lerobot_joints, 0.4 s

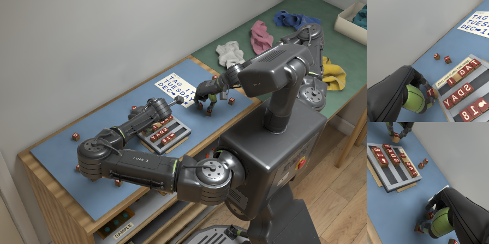R joints 105 61 -125 129 -134 46 -119, 420 -193 68, 1 -4 -100, 90 44 -1, 16, tips 15 25 124, 15 68 125, 7 43 74, -10 41 65, -21 39 60. L joints 88 35 -100 118 45 -76 86, 473 77 88, 1 0 -100, -100 9 -1, 6, tips 16 -32 124, 16 -62 125, 6 -45 63, -10 -43 56, -22 -42 51. Torso joints 385. Base. Camera -299 727 1203, 46 -51 -73, -70 -71 6
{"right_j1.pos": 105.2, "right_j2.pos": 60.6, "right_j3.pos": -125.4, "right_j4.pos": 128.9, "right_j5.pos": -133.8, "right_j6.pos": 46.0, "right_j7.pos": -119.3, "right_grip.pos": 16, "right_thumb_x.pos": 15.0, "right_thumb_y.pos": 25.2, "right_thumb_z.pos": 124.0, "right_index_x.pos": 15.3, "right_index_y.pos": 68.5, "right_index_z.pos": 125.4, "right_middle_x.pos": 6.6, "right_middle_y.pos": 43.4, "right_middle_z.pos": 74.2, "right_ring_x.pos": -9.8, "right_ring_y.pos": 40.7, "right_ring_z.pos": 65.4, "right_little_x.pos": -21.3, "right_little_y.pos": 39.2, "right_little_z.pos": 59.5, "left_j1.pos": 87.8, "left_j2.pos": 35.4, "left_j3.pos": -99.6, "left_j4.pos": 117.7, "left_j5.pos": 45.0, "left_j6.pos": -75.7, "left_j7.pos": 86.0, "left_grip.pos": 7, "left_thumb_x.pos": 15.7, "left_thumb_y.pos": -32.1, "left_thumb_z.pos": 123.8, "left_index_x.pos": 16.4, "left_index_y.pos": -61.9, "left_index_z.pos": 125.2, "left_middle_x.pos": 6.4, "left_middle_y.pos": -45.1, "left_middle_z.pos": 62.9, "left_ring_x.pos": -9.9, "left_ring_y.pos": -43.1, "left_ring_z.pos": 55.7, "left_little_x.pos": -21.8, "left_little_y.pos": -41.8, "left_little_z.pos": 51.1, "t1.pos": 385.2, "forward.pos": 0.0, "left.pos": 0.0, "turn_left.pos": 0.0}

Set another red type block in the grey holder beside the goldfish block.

{"right_j1.pos": 101.1, "right_j2.pos": 69.4, "right_j3.pos": -122.8, "right_j4.pos": 127.6, "right_j5.pos": -127.4, "right_j6.pos": 39.2, "right_j7.pos": -136.4, "right_grip.pos": 17, "right_thumb_x.pos": 15.3, "right_thumb_y.pos": 25.4, "right_thumb_z.pos": 124.0, "right_index_x.pos": 15.3, "right_index_y.pos": 68.3, "right_index_z.pos": 125.3, "right_middle_x.pos": 6.6, "right_middle_y.pos": 43.5, "right_middle_z.pos": 74.0, "right_ring_x.pos": -9.8, "right_ring_y.pos": 40.7, "right_ring_z.pos": 65.4, "right_little_x.pos": -21.0, "right_little_y.pos": 39.3, "right_little_z.pos": 59.6, "left_j1.pos": 86.4, "left_j2.pos": 26.8, "left_j3.pos": -99.0, "left_j4.pos": 112.2, "left_j5.pos": 44.3, "left_j6.pos": -81.1, "left_j7.pos": 93.1, "left_grip.pos": 0, "left_thumb_x.pos": 17.3, "left_thumb_y.pos": -45.1, "left_thumb_z.pos": 119.8, "left_index_x.pos": 18.0, "left_index_y.pos": -49.1, "left_index_z.pos": 121.2, "left_middle_x.pos": 6.4, "left_middle_y.pos": -44.6, "left_middle_z.pos": 63.1, "left_ring_x.pos": -10.2, "left_ring_y.pos": -42.5, "left_ring_z.pos": 55.8, "left_little_x.pos": -21.3, "left_little_y.pos": -41.3, "left_little_z.pos": 51.1, "t1.pos": 385.1, "forward.pos": -0.1, "left.pos": 0.0, "turn_left.pos": 0.0}
